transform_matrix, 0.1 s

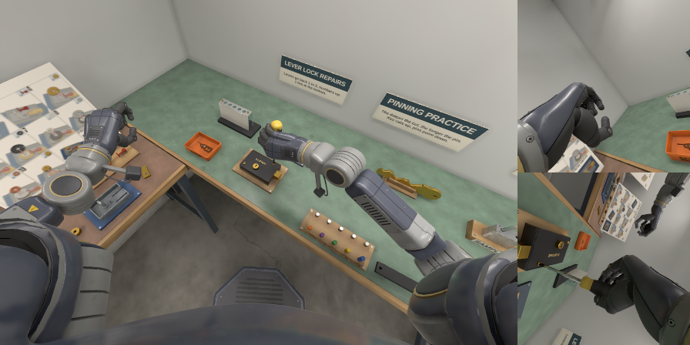R 508 -22 187, 91 15 -38, -17 98 -3, 25, tips 14 25 124, 21 64 125, 5 66 125, -12 64 121, -28 63 110. L 478 364 250, 76 4 -64, -64 -3 -77, 6, tips 18 -32 107, 18 -62 108, 7 -43 74, -10 -40 66, -21 -39 60. Base. Head 3 58. Camera 101 5 637, 53 3 -85, 5 -100 0
right matrix: -0.370 -0.175 0.913 0.508 -0.093 0.984 0.151 -0.022 -0.924 -0.030 -0.380 0.187; gripper: 0.025; thumb: 0.014 0.025 0.124; index: 0.021 0.064 0.125; middle: 0.005 0.066 0.125; ring: -0.012 0.064 0.121; little: -0.028 0.063 0.110
left matrix: 0.049 -0.642 0.765 0.478 -0.999 -0.034 0.036 0.364 0.003 -0.766 -0.643 0.250; gripper: 0.006; thumb: 0.018 -0.032 0.107; index: 0.018 -0.062 0.108; middle: 0.007 -0.043 0.074; ring: -0.010 -0.040 0.066; little: -0.021 -0.039 0.060
base: 0.000 0.000 0.000
head: 0.055 1.012

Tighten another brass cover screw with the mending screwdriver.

right matrix: -0.368 -0.227 0.901 0.508 -0.114 0.973 0.199 -0.022 -0.923 -0.030 -0.385 0.189; gripper: 0.010; thumb: 0.017 0.059 0.111; index: 0.020 0.045 0.119; middle: 0.004 0.056 0.121; ring: -0.012 0.061 0.120; little: -0.029 0.061 0.109
left matrix: 0.049 -0.642 0.765 0.478 -0.999 -0.034 0.036 0.363 0.003 -0.766 -0.643 0.250; middle: 0.007 -0.044 0.074
